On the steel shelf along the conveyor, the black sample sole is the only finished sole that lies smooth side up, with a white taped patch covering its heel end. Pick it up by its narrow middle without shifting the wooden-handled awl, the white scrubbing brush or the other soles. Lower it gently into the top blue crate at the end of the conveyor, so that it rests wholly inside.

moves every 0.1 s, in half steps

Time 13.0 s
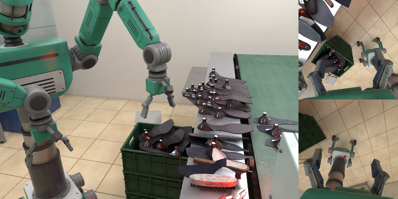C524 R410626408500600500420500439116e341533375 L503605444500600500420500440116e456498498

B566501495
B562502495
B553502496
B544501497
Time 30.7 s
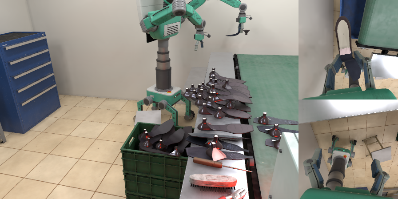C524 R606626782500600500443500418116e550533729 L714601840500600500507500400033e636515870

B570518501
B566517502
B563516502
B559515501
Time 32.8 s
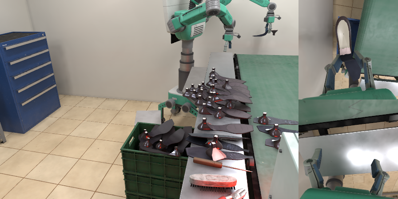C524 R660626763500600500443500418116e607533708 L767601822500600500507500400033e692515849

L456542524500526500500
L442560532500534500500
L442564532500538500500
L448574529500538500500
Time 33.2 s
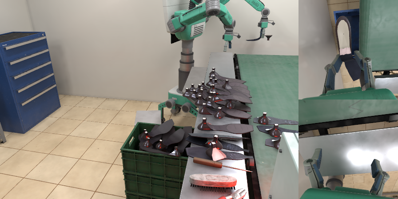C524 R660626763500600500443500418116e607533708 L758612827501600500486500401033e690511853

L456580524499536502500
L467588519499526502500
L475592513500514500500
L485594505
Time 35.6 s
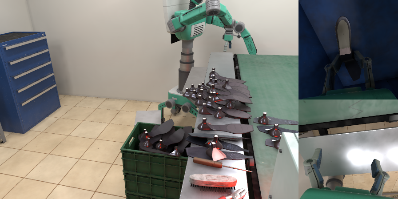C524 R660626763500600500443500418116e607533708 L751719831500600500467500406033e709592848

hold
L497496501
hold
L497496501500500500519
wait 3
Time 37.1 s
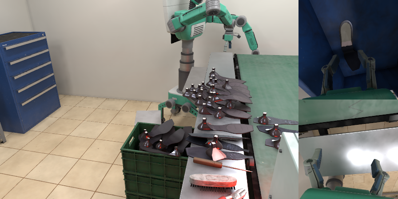C524 R660626763500600500443500418116e607533708 L750703831500600499467500406052e711575848

L497388501
L498390503
L500390507
L504392517
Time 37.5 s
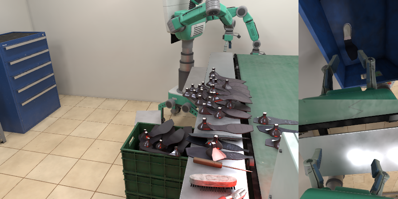C524 R660626763500600500443500418116e607533708 L751682832501600499467500406052e710553849

L505394525
L507404530
L507420526
L504452517
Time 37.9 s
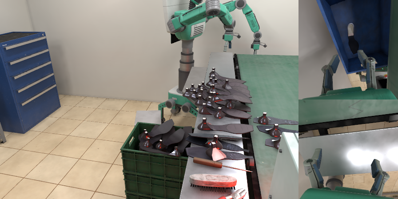C524 R660626763500600500443500418116e607533708 L752663837500600499467500406052e707537855

hold
hold
hold
hold
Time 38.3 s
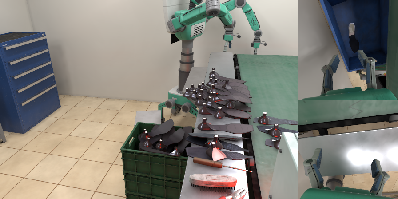C524 R660626763500600500443500418116e607533708 L752661838500600500467500406052e707536855

hold
hold
hold
hold
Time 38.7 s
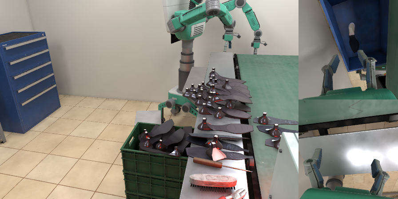C524 R660626763500600500443500418116e607533708 L752661838500600500467500406052e707536855

hold
hold
hold
hold
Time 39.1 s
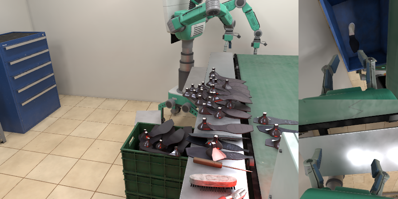C524 R660626763500600500443500418116e607533708 L752661838500600500467500406052e707536855

done
